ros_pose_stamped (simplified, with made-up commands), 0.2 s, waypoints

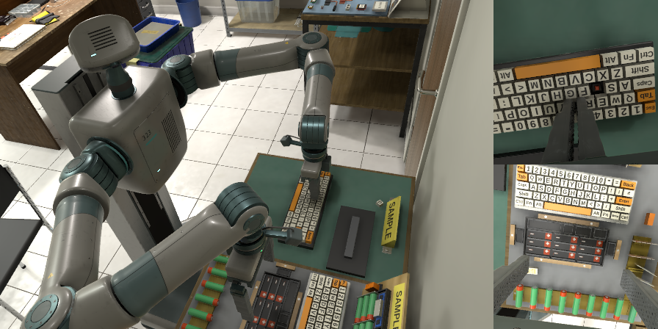R 549 -324 216, 0 0 -100, 4 -100 0, 128. L 556 91 43, 1 0 -100, -4 100 0, 6. Base. Camera 768 -665 972, -35 62 -70, 92 38 -13
right_pose: {position: {x: 0.5491, y: -0.3243, z: 0.2160}, orientation: {x: -1.000, y: -0.020, z: 0.000, w: 0.001}}
right_gripper: {position: 0.1279}
left_pose: {position: {x: 0.5565, y: 0.0909, z: 0.0435}, orientation: {x: -0.020, y: 1.000, z: 0.000, w: 0.004}}
left_gripper: {position: 0.0061}
base: {forward: 0.0000, left: 0.0000, turn_left: 0.000}

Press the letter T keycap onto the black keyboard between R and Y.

right_pose: {position: {x: 0.5517, y: -0.3244, z: 0.2152}, orientation: {x: -1.000, y: -0.020, z: 0.001, w: 0.000}}
right_gripper: {position: 0.1280}
left_pose: {position: {x: 0.5571, y: 0.0918, z: 0.0649}, orientation: {x: -0.020, y: 1.000, z: -0.001, w: 0.001}}
left_gripper: {position: 0.0081}
base: {forward: 0.0001, left: 0.0000, turn_left: 0.000}
